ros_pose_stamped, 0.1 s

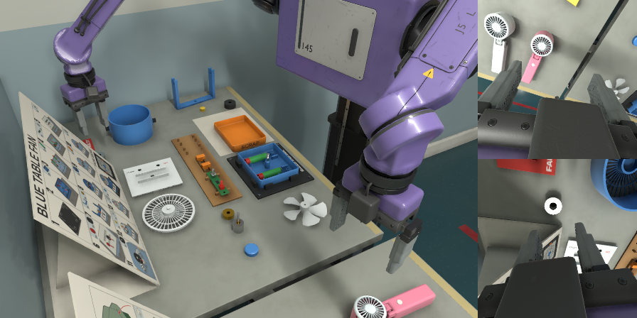R 556 -384 117, 0 1 -100, -100 -10 0, 48. L 410 334 207, 0 0 -100, 0 -100 0, 94. Base. Camera 808 517 668, -50 -61 -61, -77 63 0
right_pose: {position: {x: 0.5564, y: -0.3840, z: 0.1165}, orientation: {x: -0.740, y: 0.672, z: 0.003, w: 0.001}}
right_gripper: {position: 0.0478}
left_pose: {position: {x: 0.4099, y: 0.3340, z: 0.2071}, orientation: {x: -1.000, y: -0.002, z: 0.001, w: 0.001}}
left_gripper: {position: 0.0940}
base: {forward: 0.0000, left: 0.0000, turn_left: 0.000}

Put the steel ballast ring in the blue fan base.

right_pose: {position: {x: 0.5588, y: -0.3923, z: 0.0964}, orientation: {x: -0.722, y: 0.692, z: 0.002, w: -0.001}}
left_pose: {position: {x: 0.4100, y: 0.3343, z: 0.2068}, orientation: {x: -1.000, y: -0.002, z: 0.001, w: 0.000}}
